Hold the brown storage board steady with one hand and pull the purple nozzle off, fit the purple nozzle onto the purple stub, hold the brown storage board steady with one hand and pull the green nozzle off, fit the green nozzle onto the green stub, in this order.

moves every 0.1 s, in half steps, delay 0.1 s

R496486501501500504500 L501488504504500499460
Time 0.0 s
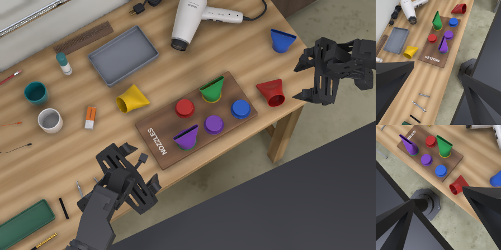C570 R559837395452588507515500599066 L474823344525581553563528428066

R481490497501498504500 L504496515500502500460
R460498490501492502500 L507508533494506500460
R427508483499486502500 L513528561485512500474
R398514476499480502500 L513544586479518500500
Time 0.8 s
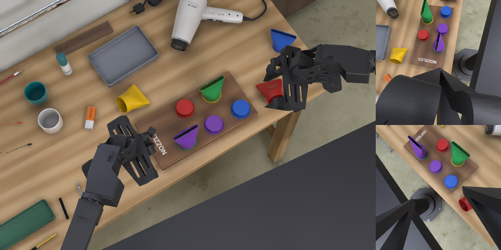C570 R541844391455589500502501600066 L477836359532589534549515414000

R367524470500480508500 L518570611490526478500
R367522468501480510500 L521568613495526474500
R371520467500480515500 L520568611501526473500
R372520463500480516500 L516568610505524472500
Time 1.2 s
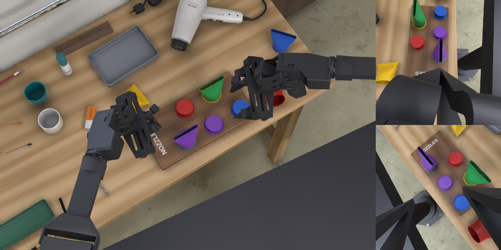C570 R522851386454589495492501600066 L479850375545587521535504406000

R375524462500482516500 L512568596505520474500
R375530462500482516500 L508566581502512479500
R389536464500484515500 L504556561500506485500
R407540470499488513500 L502544545498502492500
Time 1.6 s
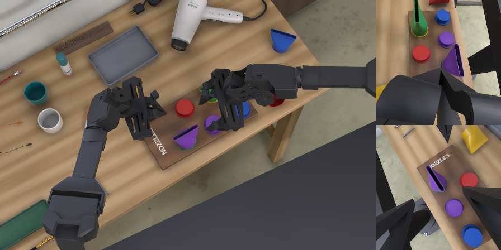C570 R504859381451586490482501598066 L481864388558580514525500403000

R430536478500492508500 L501526533
R448530483500494506500
R463514487
hold
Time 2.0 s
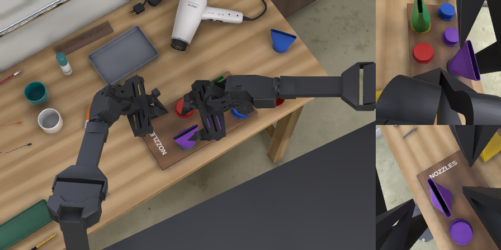C570 R495868379450586488478501598066 L482871391559580511523496403000

hold
hold
R486476494 L497488513
R490506492502494506500 L501526510506498500500
R493538491504492505500 L506566507509498502500
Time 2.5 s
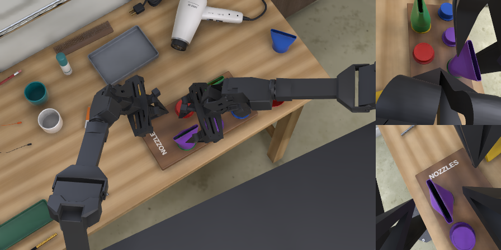C570 R493872378451586488478501598066 L482871391559580511523496403000

R498560492 L507598502
R498568492501494504500 L508604500
R496556493 L508582500
R494542493 L506558500
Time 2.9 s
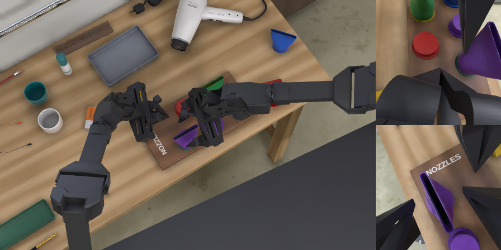C570 R493879378450586487475500597066 L481882392558580514524499403000

R495528495 L503540495499500502500
R493518498 L499532490497500503500
R493506498 L495534483495502505500
L491546475491502507500
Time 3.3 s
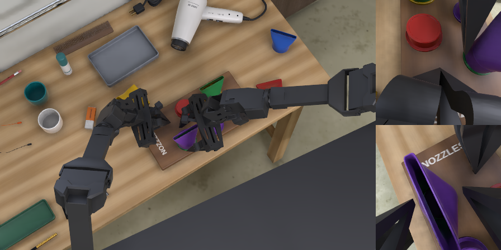C570 R493888377450586487474500596066 L482892391558580514524499403000

L491548474
hold
hold
R493484498501500504460
R493484498501500504460
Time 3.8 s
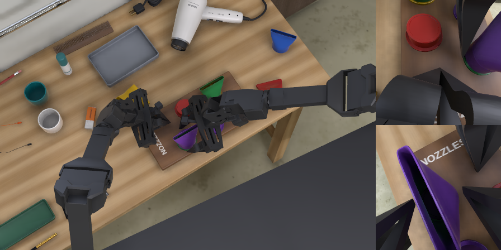C570 R493890377450586487474500596066 L481892391558580514525499403000

R493484498501500504460
R495484497501500504490
R485470500500498506490
R472444505500494515490
R465426508500486516500
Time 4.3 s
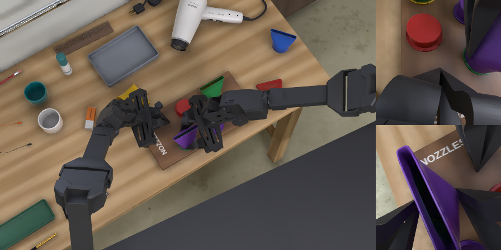C570 R493890377450586487474500596048 L481892391558580514525499403000

R463416508501478518500
R465412508501474518500 L491548474492504508500
R469412507498472517500
R473402507500474515500
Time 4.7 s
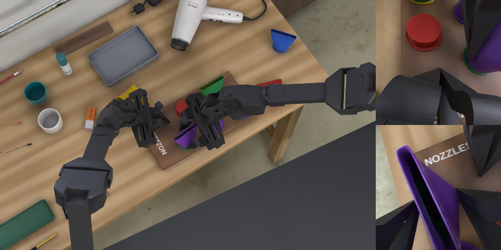C570 R493889377453586480461500592048 L481892391558580514525499403000

R477386506500480515500
R483390507501486512500
R489406505
hold
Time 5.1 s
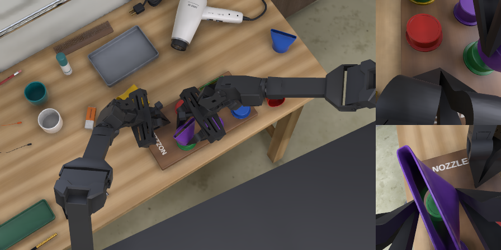C570 R493883378455586475452500588048 L481892391558580515525500403000

R483424507502498514500
R483432507
hold
R493432512501504512500
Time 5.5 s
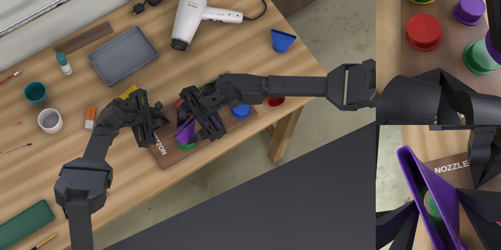C570 R493881377456586474450500586048 L481892391558580515525500403000

R512430520501512510500
R540432531500522508500
R566442544502532506500
R580452551502538508500
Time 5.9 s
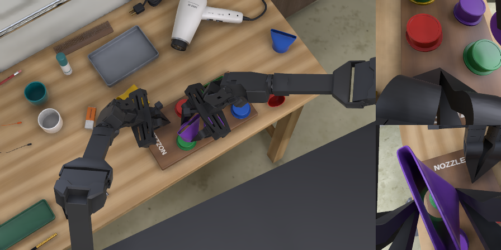C570 R496879378455586475453501588048 L481892391558580515525500403000

R581458552502538508500
R569468547503534510500
R552476540502528508500
R529488529502520508500
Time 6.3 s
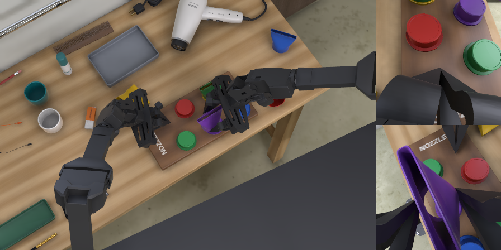C570 R509878385452586485471500596048 L481892391558580515525500403000

R503500520
R487500514
R484496509
hold
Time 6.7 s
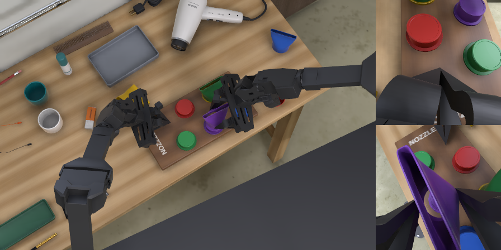C570 R512881388449586490479499598048 L481892391558580515525500403000

hold
hold
R485488504
R482496503
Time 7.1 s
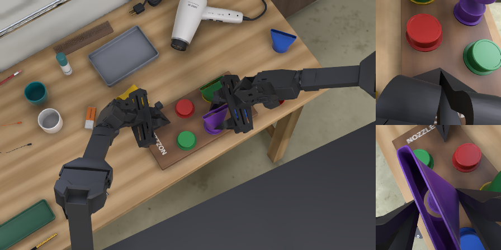C570 R512882388450586490479500598048 L481892391558580515525500403000

R480500503
R480498503
R482494503
R484494502
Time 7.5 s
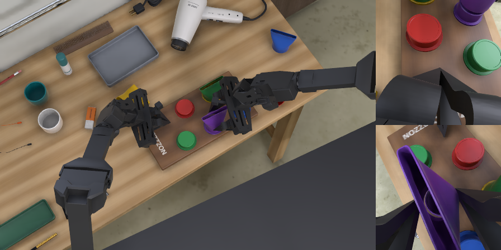C570 R512886389450586490480500598048 L481892391558580515525500403000

R492500500501498504500
R500510500500498500500
R502510499
hold
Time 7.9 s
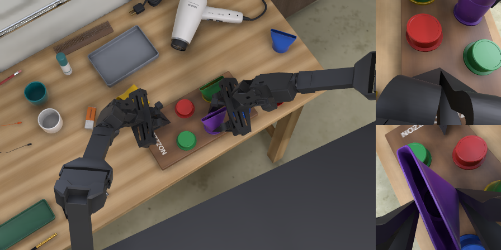C570 R511888388450586490479500598048 L481892391558580515525500403000

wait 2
R506512500499500496500
R510522499498500494500
R523544494499502488500
R536562488497506482500
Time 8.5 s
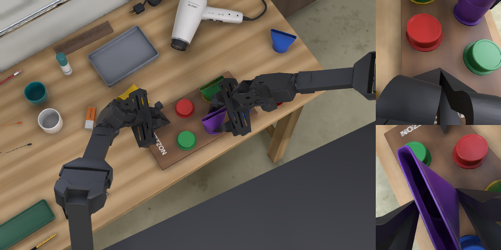C570 R511888388450586489479500598048 L481892391558580515525500403000

R538558487497510482500
R536552488500514484500
R525530491499512490500
R511502495501506498500
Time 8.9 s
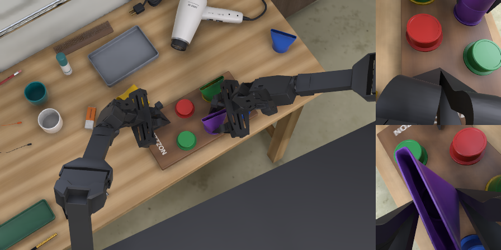C570 R511890389450586492485501599048 L481892391558580515525500403000

R501478498502502501500
R495464497502500506500
R499480498501500502500
R505498496500500500500
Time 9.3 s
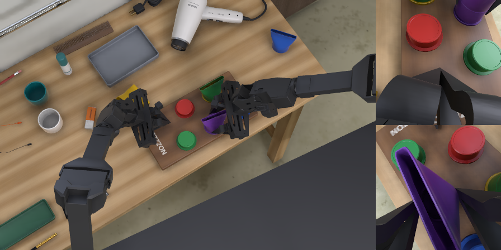C570 R511890389450586495488500599048 L481892391558580515525500403000

R505502496
R505502496499500498500
hold
hold
R507502496499498498518
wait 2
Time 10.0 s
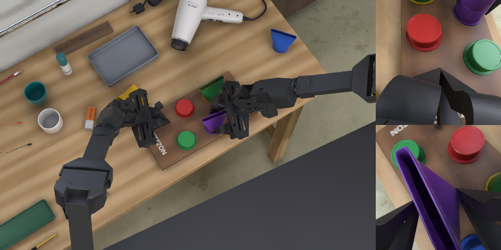C570 R511890388449586495489499599050 L481892391558580515525500403000

R498492499
R494482500
R484444502500500508500
R472398505502502514500
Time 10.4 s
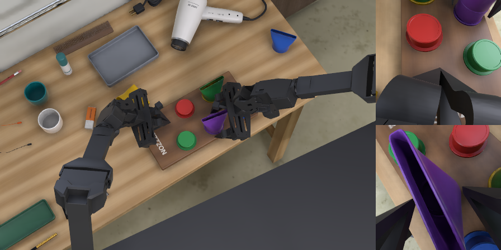C570 R513892388451587494488500599066 L481892391558580515525500403000

R467354509502502516500
R465324516
R475344538504498507500
R486382568503496497500
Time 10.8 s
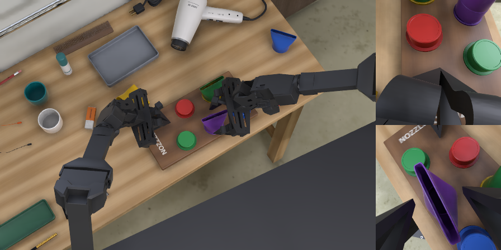C570 R512884388451587494488500599066 L481892391558580515525500403000

R491418604505494488500
R493444626506492486500
R495490624506492484500
R495528603505494486500
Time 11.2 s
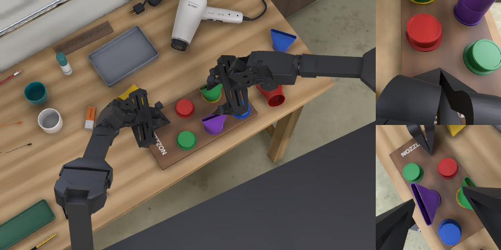C570 R511870399456590494484499599066 L481892391558580515525500403000

R497560565502496491500
R496578532
R494574510
R492560502
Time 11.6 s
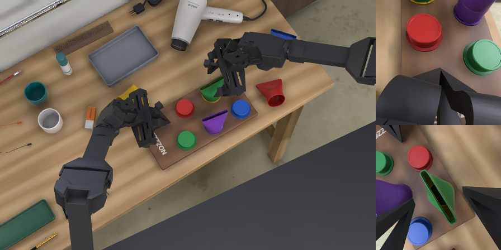C570 R512880412465593494482500598066 L481892391558580515525500403000

R496542501
R496524501
R494508502
hold
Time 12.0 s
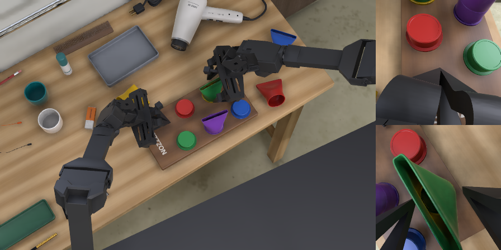C570 R511889412464593494481500598066 L481892391558580515525500403000

hold
hold
R490482501499494504500
R485478500500488506500
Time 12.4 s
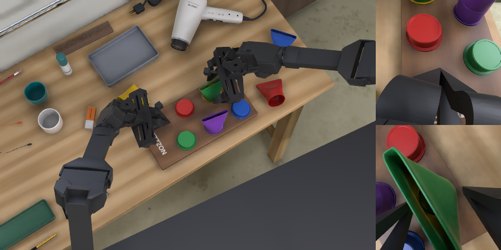C570 R511891412464593494482500598066 L481892391558580515525500403000

R484476500
R483472505502494506500
R486474508502498506500
hold
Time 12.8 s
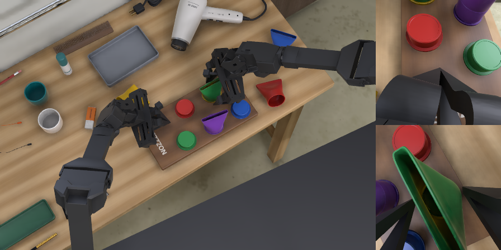C570 R511891411465593491476501597066 L481892391558580515525500403000

hold
R488476509502500506460
R488476509502500506460
R488476509502500506460
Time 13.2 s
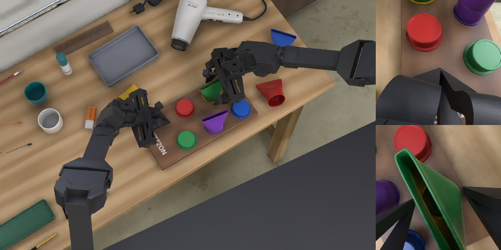C570 R511891411465593491476500597052 L481892391558580515525500403000

R486476504502500506490
R485474504502498508490
R477460508503494510490
R468444513504488514500
R466434511504480515500
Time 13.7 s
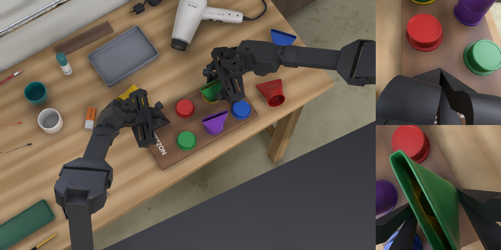C570 R511891411465593490475501597048 L482892391558580515525500403000

R466426511505476517500
R468424511504472515500
R472420510502472514500
R476402511504476514500
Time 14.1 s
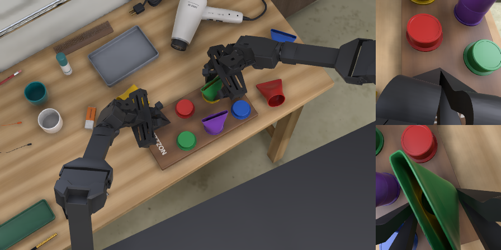C570 R511889412467593486461501592048 L481892391558580515525500403000

R480396510504482514500
R489408507505488509500
hold
hold
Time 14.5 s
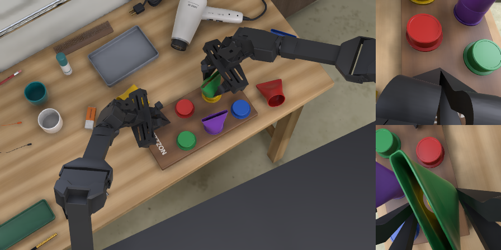C570 R510883411468593482452501588048 L481892391558580515525500403000

hold
R485420506
R483396498503500512500
R479366485
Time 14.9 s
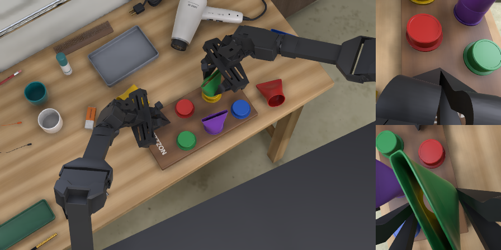C570 R511880411469593482451501587048 L481892391558580515525500403000

R472356464
R461388432505500509500
R448428400504500505500
R439454378503500503500
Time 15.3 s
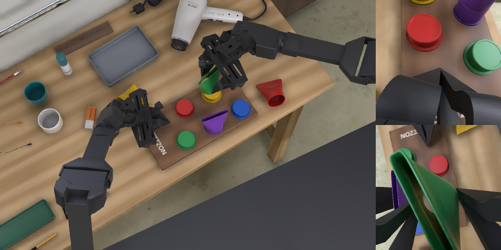C570 R508869407469593482453501588048 L481892391558580515525500403000

R437466370503500503500
R438482372
R441492383504502505500
R453522411501502504500
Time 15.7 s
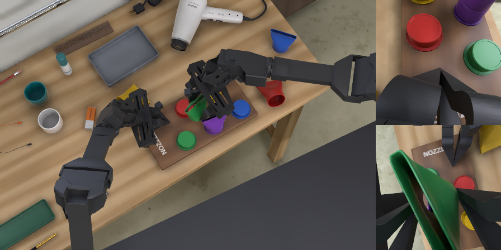C570 R500867387470594483454501589048 L481892391558580515525500403000

R468550443501502504500
R478560473
R482550495
R482534501500500506500
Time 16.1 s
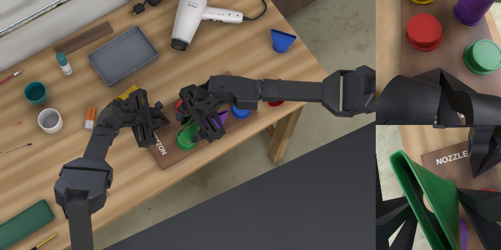C570 R496877377470594484454501589048 L481892391558580515525500403000

R479516500500500506500
R479498500
hold
hold
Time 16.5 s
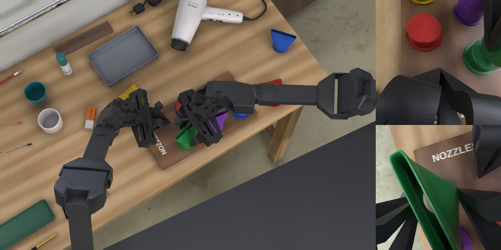C570 R495883377471594484454501589048 L481892391558580515525500403000

R487472499500500508500
hold
hold
R492482502500502506500
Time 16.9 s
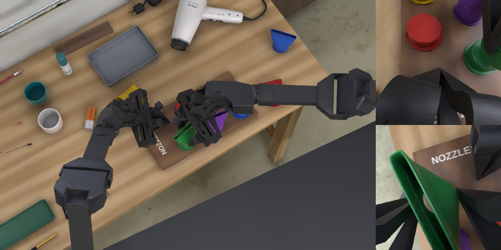C570 R494883377469594484454500589048 L481892391558580515525500403000

R495492504502506506500
R495496505
R495494505501508504500
R494488502
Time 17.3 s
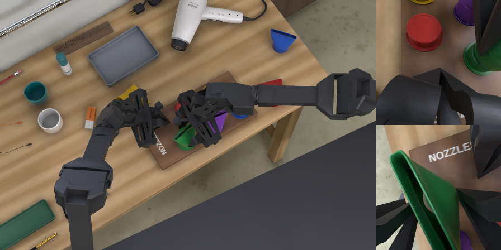C570 R494886378469594485456500590048 L481892391558580515525500403000

R494490502
R496496499499500504500
R498502499
hold
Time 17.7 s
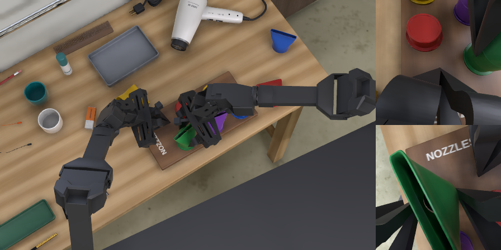C570 R494887378468594485458500591048 L481892391558580515525500403000

R499496498
hold
hold
R504506501499500498500
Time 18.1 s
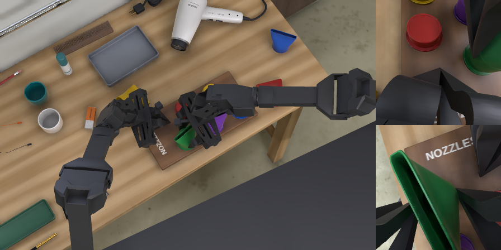C570 R494888378468593485458500591048 L481892391558580515525500403000

R511522503501500496500
R518540499502504491500
R528554496501508487500
R530550496503514487500
R528544496503516487500
